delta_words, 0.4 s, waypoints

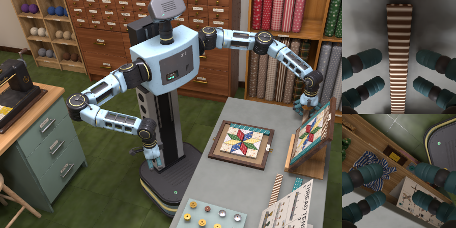R -188 1164 1037, 0 100 0, -27 0 96, 30, tips 19 -23 109, 19 23 109, -19 23 109, -19 -23 109. L 571 1221 1361, 0 100 0, 94 0 -33, 32, tips 19 24 109, 19 -24 110, -19 -24 110, -19 24 110. Base. Camera 1250, -6 64 76, 100 10 0

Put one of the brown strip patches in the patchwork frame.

R right 0 tipaway 0 open 1t500500500i500500500m500500500r500499500 L left 14 down 26 near 36 tipaway 0 close 1t500500500i500500500m500499500r500500500 B500500500
